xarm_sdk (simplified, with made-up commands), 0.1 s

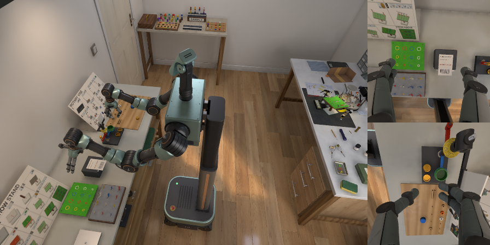R 605 -194 207, 5 5 -100, 100 8 6, 39, tips 0 -29 146, 12 27 147, -12 28 147. L 655 237 288, 29 0 -96, 0 -100 0, 126, tips 0 75 145, 12 -74 147, -12 -74 147. Base. Camera -50 827 1384, 9 -65 -75, -99 -14 0
right.set_servo_cartesian([605.2, -194.3, 206.9, 176.7, -2.5, 94.7])
right.set_gripper_position(264)
right.move_thumb(0.0, -28.7, 145.6)
right.move_index(11.5, 27.2, 146.9)
right.move_middle(-11.5, 27.8, 146.7)
left.set_servo_cartesian([654.5, 237.5, 287.8, 179.9, -17.1, 0.1])
left.set_gripper_position(850)
left.move_thumb(0.0, 75.1, 145.4)
left.move_index(11.5, -74.1, 146.5)
left.move_middle(-11.5, -74.1, 146.5)
base.move(0.0, 0.0, 0.0)

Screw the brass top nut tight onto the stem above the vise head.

right.set_servo_cartesian([579.7, -238.1, 175.9, 177.2, -2.0, 98.7])
right.set_gripper_position(263)
right.move_thumb(0.0, -28.7, 145.7)
right.move_index(11.5, 26.8, 146.1)
right.move_middle(-11.5, 28.4, 146.4)
left.set_servo_cartesian([654.6, 237.8, 287.8, 179.9, -17.1, 0.1])
